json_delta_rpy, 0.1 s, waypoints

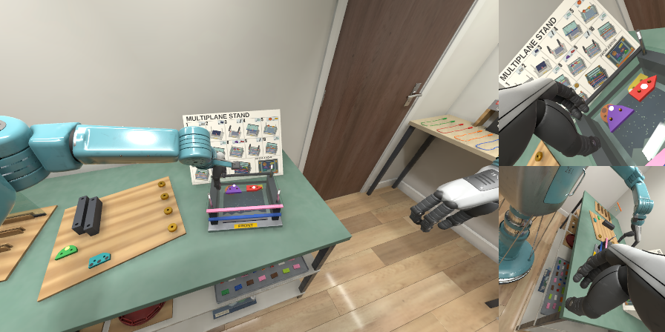R 383 -369 231, 0 0 -100, -3 100 0, 26, tips 16 26 125, 24 67 126, 6 68 126. L 554 132 159, -1 -1 -100, -100 -6 2, 42, tips 15 -18 124, 24 -75 125, 6 -76 126. Base. Head 4 39. Camera 153 6 556, 77 6 -63, 7 -100 0

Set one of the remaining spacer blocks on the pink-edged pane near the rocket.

{"right": {"position": {"x": -0.1, "y": 0.3, "z": 0.2}, "rotation": {"roll": 0.0, "pitch": 0.1, "yaw": 0.1}, "thumb": {"thumb_x": 0.1, "thumb_y": 0.0, "thumb_z": 0.0}, "index": {"index_x": -0.3, "index_y": 0.8, "index_z": -0.2}, "middle": {"middle_x": 0.9, "middle_y": 0.4, "middle_z": -0.3}}, "left": {"position": {"x": -15.6, "y": 49.0, "z": -10.0}, "rotation": {"roll": 0.0, "pitch": 0.0, "yaw": -7.0}, "thumb": {"thumb_x": -0.1, "thumb_y": 0.6, "thumb_z": 0.0}, "index": {"index_x": 0.2, "index_y": -0.2, "index_z": 0.0}, "middle": {"middle_x": 0.0, "middle_y": 0.4, "middle_z": 0.2}}, "base": {"forward": -0.1, "left": 0.5, "turn_left": 0.0}, "head": {"pan": 0.8, "tilt": 0.4}}
